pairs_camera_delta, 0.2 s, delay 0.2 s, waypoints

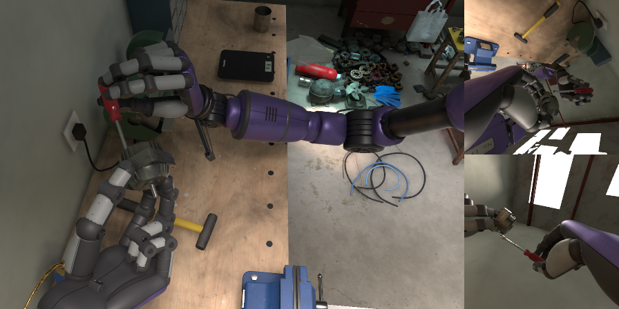R -230 -120 700, -83 16 -54, 43 -45 -78, 15, tips 27 58 217, 41 99 219, 11 100 219, -18 75 98, -39 74 88. L -150 45 606, 36 -93 7, -36 -21 -91, 70, tips 26 -33 217, 42 -131 220, 11 -127 219, -18 -75 98, -39 -73 89. Camera 981, 3 -58 -81

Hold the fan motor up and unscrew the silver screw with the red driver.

R: position x=+2 y=-2 z=-5 rotation rx=+7.0 ry=+15.5 rz=-4.8 grip=-15 thumb thumb_x=+4 thumb_y=+45 thumb_z=-18 index index_x=-5 index_y=-24 index_z=-10 middle middle_x=-1 middle_y=-18 middle_z=-8 ring ring_x=+0 ring_y=+0 ring_z=+0 little little_x=+1 little_y=-1 little_z=+1 | L: position x=+16 y=-4 z=+6 rotation rx=-11.3 ry=-26.3 rz=+8.3 grip=-14 thumb thumb_x=+4 thumb_y=-49 thumb_z=-13 index index_x=-4 index_y=+29 index_z=-6 middle middle_x=+0 middle_y=+21 middle_z=-7 ring ring_x=-1 ring_y=-1 ring_z=+0 little little_x=+1 little_y=+1 little_z=+0
